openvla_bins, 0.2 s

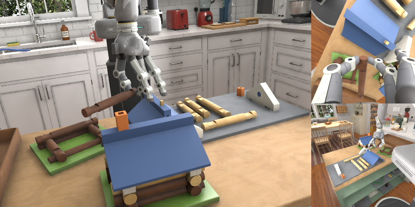R -72 -47 845, 6 94 33, 78 16 -61, 18, tips 0 -21 175, 30 98 175, 0 21 178, -30 95 176. Base. Camera 410, -7 -93 -36

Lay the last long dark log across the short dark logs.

99 149 112 129 146 136 6 128 128 128 128 128 128 128 128 128 128 128 128 128 128 128
